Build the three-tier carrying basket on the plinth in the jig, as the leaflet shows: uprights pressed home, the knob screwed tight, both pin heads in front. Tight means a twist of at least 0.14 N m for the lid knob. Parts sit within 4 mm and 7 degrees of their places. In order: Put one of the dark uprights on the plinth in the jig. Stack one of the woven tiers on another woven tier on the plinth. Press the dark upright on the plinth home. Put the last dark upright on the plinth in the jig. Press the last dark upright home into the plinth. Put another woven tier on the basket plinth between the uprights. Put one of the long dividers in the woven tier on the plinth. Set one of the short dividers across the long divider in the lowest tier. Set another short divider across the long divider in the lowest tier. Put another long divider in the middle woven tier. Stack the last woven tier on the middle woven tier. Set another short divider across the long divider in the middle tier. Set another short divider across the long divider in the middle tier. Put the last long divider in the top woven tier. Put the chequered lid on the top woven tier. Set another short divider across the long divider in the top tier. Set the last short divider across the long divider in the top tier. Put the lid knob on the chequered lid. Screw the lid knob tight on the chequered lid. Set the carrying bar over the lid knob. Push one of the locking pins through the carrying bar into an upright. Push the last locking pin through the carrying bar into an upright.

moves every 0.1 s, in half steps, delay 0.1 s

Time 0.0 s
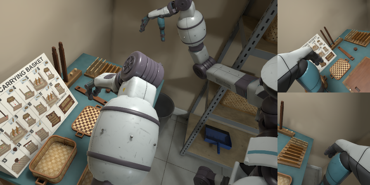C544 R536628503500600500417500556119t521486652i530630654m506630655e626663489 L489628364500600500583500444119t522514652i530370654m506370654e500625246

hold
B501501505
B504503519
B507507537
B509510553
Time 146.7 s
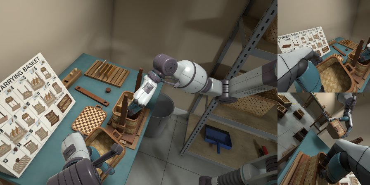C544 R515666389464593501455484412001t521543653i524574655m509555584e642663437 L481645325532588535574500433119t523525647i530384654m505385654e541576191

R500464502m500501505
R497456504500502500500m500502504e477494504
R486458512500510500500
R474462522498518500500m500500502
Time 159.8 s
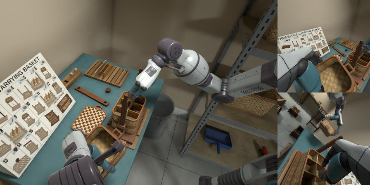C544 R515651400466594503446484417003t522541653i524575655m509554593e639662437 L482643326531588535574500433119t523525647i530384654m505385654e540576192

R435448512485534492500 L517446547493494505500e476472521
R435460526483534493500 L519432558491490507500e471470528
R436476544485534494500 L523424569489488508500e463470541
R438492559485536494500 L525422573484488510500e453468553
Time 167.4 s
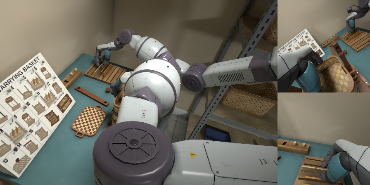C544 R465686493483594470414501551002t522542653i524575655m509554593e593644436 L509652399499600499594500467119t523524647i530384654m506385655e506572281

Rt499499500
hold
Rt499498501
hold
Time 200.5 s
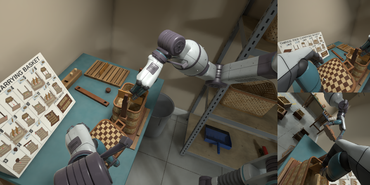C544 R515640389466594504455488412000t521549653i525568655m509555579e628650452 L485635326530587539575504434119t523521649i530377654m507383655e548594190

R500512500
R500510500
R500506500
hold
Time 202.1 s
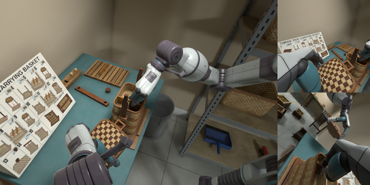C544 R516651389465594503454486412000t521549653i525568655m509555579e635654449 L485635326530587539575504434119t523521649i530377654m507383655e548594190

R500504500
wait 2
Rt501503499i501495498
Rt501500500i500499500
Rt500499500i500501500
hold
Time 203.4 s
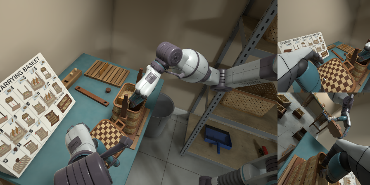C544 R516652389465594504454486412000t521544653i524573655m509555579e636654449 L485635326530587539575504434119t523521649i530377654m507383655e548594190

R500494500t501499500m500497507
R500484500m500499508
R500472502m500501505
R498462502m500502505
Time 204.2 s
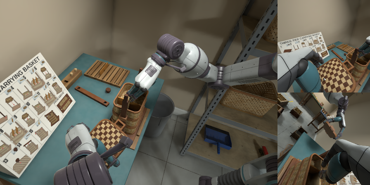C544 R513643391465594505450486414002t521542654i524575655m509554591e631651451 L485635326530587539575504434119t523521649i530377654m507383655e548594190

R446492558498534502500m500500501e478504484
R441492563500536502500e474502488
R439494565500536502500e471500489
R441496565500538502500e470500487
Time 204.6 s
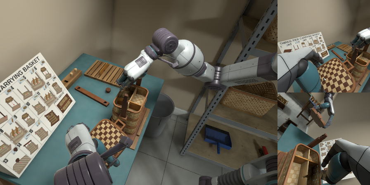C544 R502641403467594511432485428003t521541653i524575655m508554593e626652449 L485635326530587539575504434119t523521649i530377654m507383655e548594190

R441494567500538502500e468500485
R440496569500538502500
R442498572500538502500
R444500574500538502500
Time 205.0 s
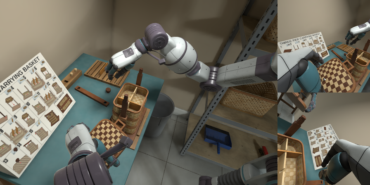C544 R489640418471594518415484449003t521541653i524575655m508554593e619651446 L485635326530587539575504434119t523521649i530377654m507383655e548594190

R451508577500538502500
R460516585502538502500
R472530589502538502500
R481540590500538502500
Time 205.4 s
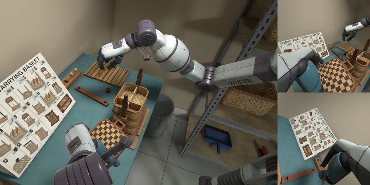C544 R479642434477594525405483474003t521541653i524575655m508554593e613650443 L485635326530587539575504434119t523521649i530377654m507383655e548594190

R485550591500538500500
R488554589500538500500
R488556587502538502500
R488558585502536502500
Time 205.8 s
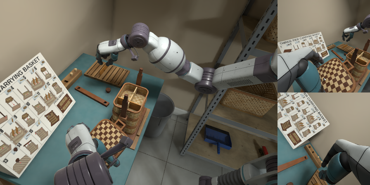C544 R476650451484595528401483498003t521541653i524575655m508554593e612652441 L485635326530587539575504434119t523521649i530377654m507383655e548594190

R489558583502536500500
R487558583500536500500
R488558577500534502500
R489554567502530502500
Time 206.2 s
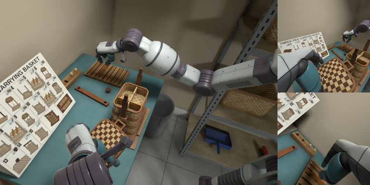C544 R473664472492595530405484528003t521541653i524575655m508554593e609653437 L485635326530587539575504434119t523521649i530377654m507383655e548594190

R491548553502524500500
R494542536502516500500
R499536520502510500500
R501528508
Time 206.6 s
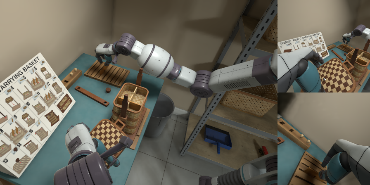C544 R471673482497595531411483543003t521541653i524575655m508554593e605652434 L485635326530587539575504434119t523521649i530377654m507383655e548594190

R500516502
R500508498
hold
hold
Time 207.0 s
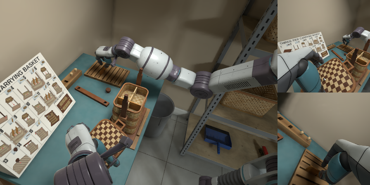C544 R471678484498595532413483546003t521541653i524575655m508554593e605653433 L485635326530587539575504434119t523521649i530377654m507383655e548594190

hold
Re496506487
Re489512470
Re485516457
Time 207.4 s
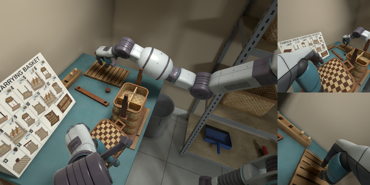C544 R471678484498595532413483546003t521541653i524575655m508554593e605653432 L485635326530587539575503434119t523521649i530377654m507383655e548594190

Re484512459
hold
hold
hold
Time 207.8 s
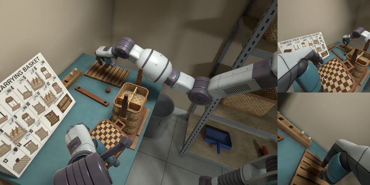C544 R471678484498595532413483546003t521541653i524575655m508554593e602656425 L485635326530587539575504434119t523521649i530377654m507383655e548594190

hold
hold
hold
R500508500
R500520502
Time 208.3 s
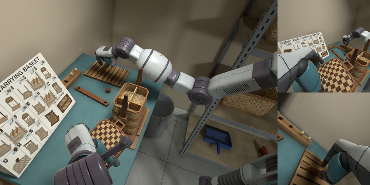C544 R471678484498595532413483546003t521541653i524575655m508554593e602656425 L485635326530587539575504434119t523521649i530377654m507383655e548594190

R500532502
R498536502502500502500
R496530501
R496520501
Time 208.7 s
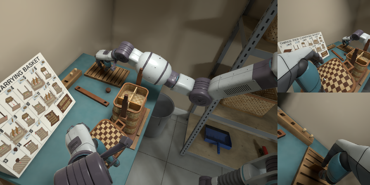C544 R470685484497595532413482546003t521541653i524575655m508554593e603657424 L485635326530587539575504434119t523521649i530377654m507383655e548594190

hold
hold
hold
hold
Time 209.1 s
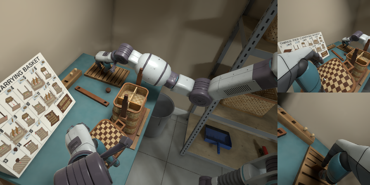C544 R470686485497595532413482546003t521541653i524575655m508554593e603657424 L485635326530587539575504434119t523521649i530377654m507383655e548594190

Rt500501500i500498500
Rt500504500i501495500
Ri501495500
Rt500504500i501494500
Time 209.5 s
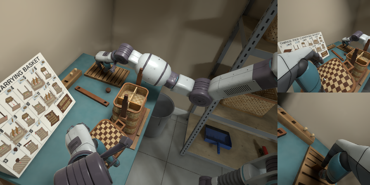C544 R470686485497595532413482546000t522543653i525571655m508554593e603657424 L485635326530587539575504434119t523521649i530377654m507383655e548594190

Rt500504500i500495500
Rt500504500i500495500
Rt500501500i500497499
R500502500t500503499i501494498m500500498
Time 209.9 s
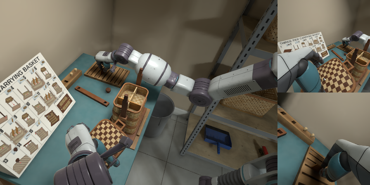C544 R470686485497595532413482546000t521546654i525568656m508554593e603657424 L485635326530587539575504434119t523521649i530377654m507383655e548594190

Rt501508497i502492497m500499496
Rt501511496i501494497
R500500498m500500496
R500492498t501510497m501500496
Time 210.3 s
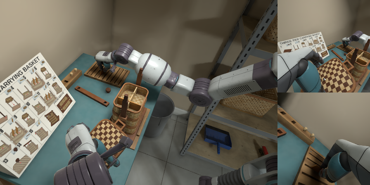C544 R470686485497595532413481546000t521545653i525564655m508553589e603657424 L485635326530587539575504434119t523521649i530377654m507383655e548594190

R500480500m501500496
R500460498m500500496
R503448494500498500500
R511446484500490498500i501496498m500500496
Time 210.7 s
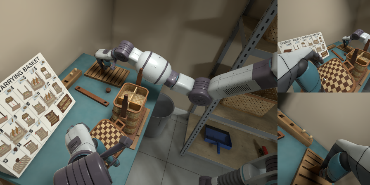C544 R470682484497595532413481546000t521545653i525563655m509554585e602657424 L485635326530587539575504434119t523521649i530377654m507383655e548594190

R517448470500482498500
R526442454500474498500i501496498m500501497
R532436440498468500500
R537430433498464500500
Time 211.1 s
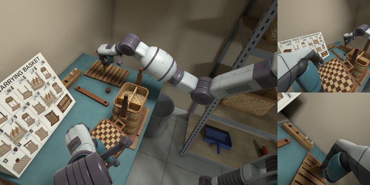C544 R474669477493594532407482532000t521545653i526563655m509554580e606657427 L485635326530587539575503434119t523521649i530377654m507383655e548594190

R537432431498462498500m500501499
R537434431498462498500
R535434431498462498500
R537436431498464498500
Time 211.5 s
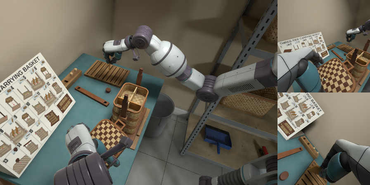C544 R481655464485594530402482509000t521545653i526563655m509556579e615658433 L485635326530587539575504434119t523521649i530377654m507383655e548594190

R538436429498462498500
R538438429498462498500
R538438427498462498500
R540440427498462498500
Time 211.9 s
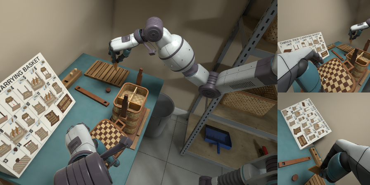C544 R490640447478594525404483479000t521545653i526563655m509556579e619656439 L485635326530587539575504434119t523521649i530377654m507383655e548594190

R540442425496462497500t502511497
R541444424496462497500
R543446420498462498500e490490511
R544452418498462498500e489492506
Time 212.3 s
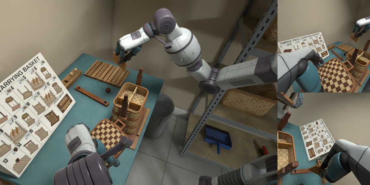C544 R498628431472594518413484454000t521545653i526563655m509556579e620653444 L485635326530587539575504434119t523521649i530377654m507383655e548594190

R546458418498462498500e487492504
R546466418498462498500
R547480421498462498500
R546498430498462498500
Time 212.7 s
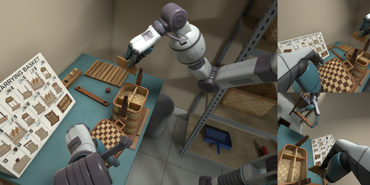C544 R507621415469594512426484434000t522545653i526563655m509556579e618651445 L485635326530587539575504434119t523521649i530377654m507383655e548594190

R543518444498464498500
R539540460498468498500e530520491
R530556475498472498500e538522488
R520560487498480498500e540520490
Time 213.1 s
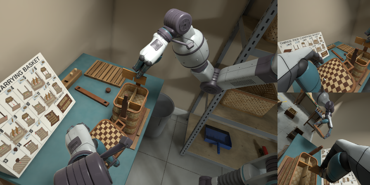C544 R517625402468595503447485416000t522545653i526563655m509556579e621653444 L485635326530587539575504434119t523521649i530377654m507383655e548594190

R511550496498488498500e534514493
R504538499
R500524500
R500512500
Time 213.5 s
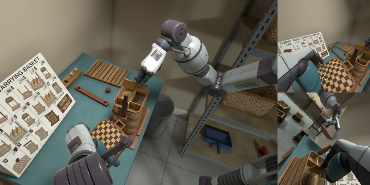C544 R519635401469595500454485413000t521545653i526563655m509556579e629657443 L485635326530587539575504434119t523521649i530377654m507383655e548594190

Rt503511496i500497498
R500500500
hold
hold
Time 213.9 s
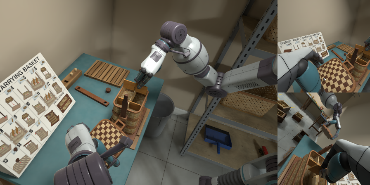C544 R519636401469595500454485413000t522544653i525563655m509556579e630657442 L485635326530587539575504434119t523521649i530377654m507383655e548594190

R499504496504504501500
R497506493506506501500
R499510494504506501500
R500512498
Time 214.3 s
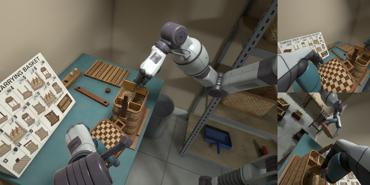C544 R519637400469595503451487414000t522544653i525563655m509556579e630657442 L485635326530587539575504434119t523521649i530377654m507383655e548594190

R500514500
R500512502
R500512500
R500512500
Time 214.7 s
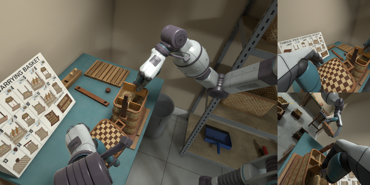C544 R519640400469595504451487414000t522544653i525563655m509556579e631658441 L485635326530587539575504434119t523521649i530377654m507383655e548594190

R500512500
R500512500
hold
hold
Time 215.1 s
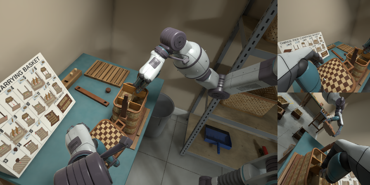C544 R519642400469595504451487414000t522544653i525563655m509556579e633659441 L485635326530587539575504434119t523521649i530377654m507383655e548594190

hold
R500508500500498500500
R500516500500496500500
R500518500
R500514500
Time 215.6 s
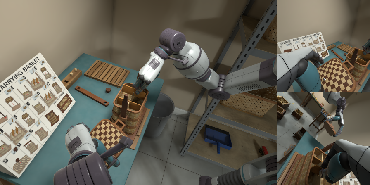C544 R519643400469595503451487414000t522544653i525563655m509556579e634659441 L485635326530587539575504434119t523521649i530377654m507383655e548594190

R500514500
R500514500e508508489
R500518500
R500520500
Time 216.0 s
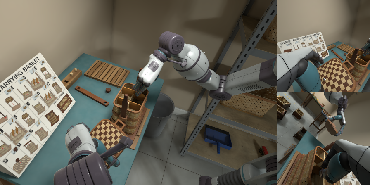C544 R519647400468595503452487413000t522544653i525563655m509556579e636660440 L485635326530587539575504434119t523521649i530377654m507383655e548594190

R500520500
R500518500
hold
R500504500
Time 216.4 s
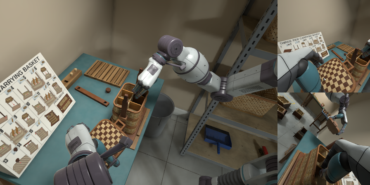C544 R519651400469595503452487413000t522544653i525563655m509556579e638661439 L485635326530587539575504434119t523521649i530377654m507383655e548594190

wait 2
Rt502509498i500498499
Rt501503499i500499500
Rt500499500i500501500
hold
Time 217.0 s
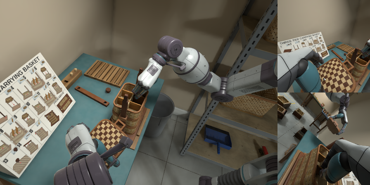C544 R519651400468595503452487413000t522544653i525564655m509556579e638661439 L485635326530587539575504434119t523521649i530377654m507383655e548594190

Rt500499500i500501500
Ri499503501
Rt501498500i499506502
Rt501494499i498514502m500499504
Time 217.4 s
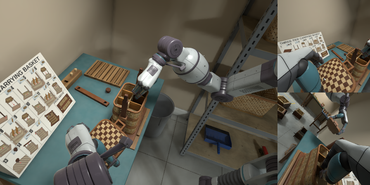C544 R519651400468595503452487413000t521541653i525563655m509556579e638661439 L485635326530587539575504434119t523521649i530377654m507383655e548594190

Rt500494500i498516501m500499508
Rt499497500i498512501m500498509
Rt500500501i500503499m500500508
Rt500502500i501497498m500500506
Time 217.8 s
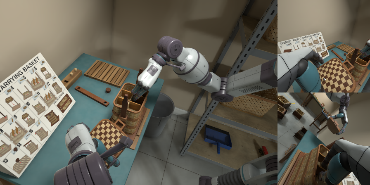C544 R519652400468595503452487413009t521536653i523577657m509554586e638661439 L485635326530587539575504434119t523521649i530377654m507383655e548594190

R500498500t500503500m500500503
R500488500t500503500m500500502
R500476500t500503500 L502500502
R496460499t500503500 L505494509498498502500
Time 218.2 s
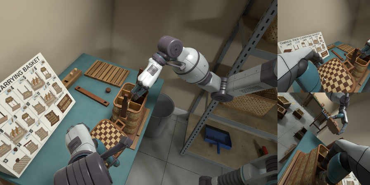C544 R519651400468595503452487413006t521538653i524574655m509554592e637661439 L485635326530587539575504434119t523521649i530377654m507383655e548594190

R486450498500502498500 L509488518495496503500
R460452498499506496500e431484499 L515478535491492507500
R435466500497508491500e414482492 L522472550487488508500e467494531
R422486518496510489500e418478495 L531466570482484511500
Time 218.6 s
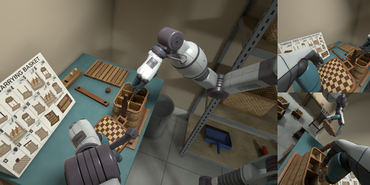C544 R515641400470595504450487414002t522542653i524574655m509554593e628658440 L487632330527589537577503436119t523521649i530377654m507383655e546594192

R421502540496512487500e433476499 L535460585480482513500
R431524564496514487500e453478505 L537458595477482515500
R441536580496514489500e470480509 L535456599477480515500
R451550589496514489500e484484512 L534464601480482513500
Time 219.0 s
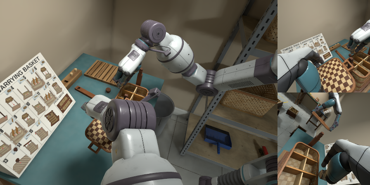C544 R501641405478598503443490418002t522542653i524574655m509554593e613653440 L492626344517594529584502445119t523521649i530377654m507383655e533595206

R457556590496514489500 L534468601482484511500
R464564587498514489500 L536476601484488510500
R468568586498512489500 L536480601484488510500
R472572583498512489500 L536482601484488510500e454484649
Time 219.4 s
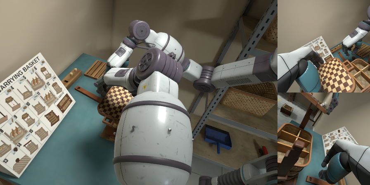C544 R490653425489599501434494425002t522542653i524574655m509554593e610649442 L499619367505599516590502457119t523521649i530377654m507383655e518596235

R475576579497512491500 L534484601487490508500e464478646
R480578572499512492500 L533490595489492506500e477480632
R484576560499510492500 L529496582489492506500e487486617
R489564541501506496500 L524500563491494505500e493490592
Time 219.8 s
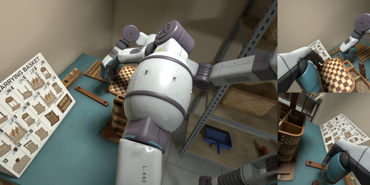C544 R485667440496600499428497430002t522542653i524574655m509554593e607647444 L505616385499600507593504464119t523521649i530377654m507383655e510592265

R494554525500504498500 L517508547495494503500e499496567
R498542510 L510512526497498504500
R499522504502502500500 L505512509500500502500
R502512498 L500510498
